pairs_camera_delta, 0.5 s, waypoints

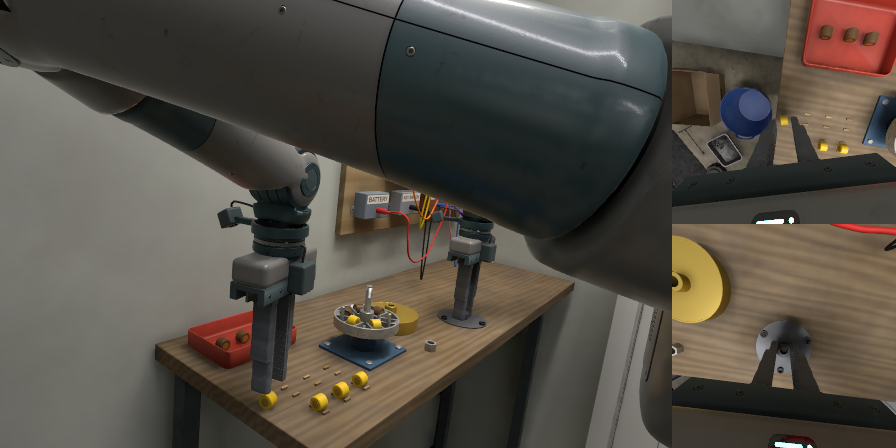R 272 189 981, -10 98 18, 64 -8 76, 24. L -86 196 590, -9 98 18, 40 -13 91, 27. Base. Camera 349, 9 -98 -18

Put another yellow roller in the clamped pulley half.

R: position x=+0 y=+0 z=+0 grip=-24 | L: position x=-2 y=+20 z=+4 | base forward=+0 left=+0 turn_left=+0.0
